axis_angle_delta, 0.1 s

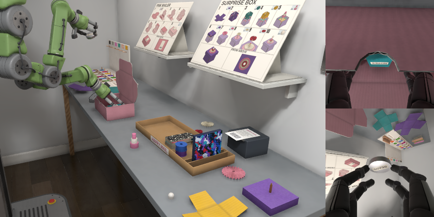R 448 127 432, 64 64 -42, -71 71 0, 47, tips 19 -30 147, 18 33 147, -18 21 145, -18 -21 145. L 540 13 45, 68 1 -73, -1 100 0, 125, tips 18 71 147, 18 -69 148, -18 -69 148, -18 69 148. Base. Camera 93 -1421 533, 43 84 -33, 89 -45 1

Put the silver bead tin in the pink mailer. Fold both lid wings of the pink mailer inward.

right position: 0.0 0.0 0.0; rotation: -0.49 -0.87 -0.04 0.1; gripper: 3.2; thumb: 0.0 0.8 -0.1; index: 0.0 -1.2 -0.2; middle: 0.0 0.0 0.0; ring: 0.0 0.0 0.0
left position: 0.0 0.0 0.0; gripper: 12.6; thumb: 0.0 0.3 0.0; index: 0.0 -0.5 -0.1; middle: 0.0 -0.5 -0.2; ring: 0.0 0.5 -0.2
base: 0.0 0.0 0.0
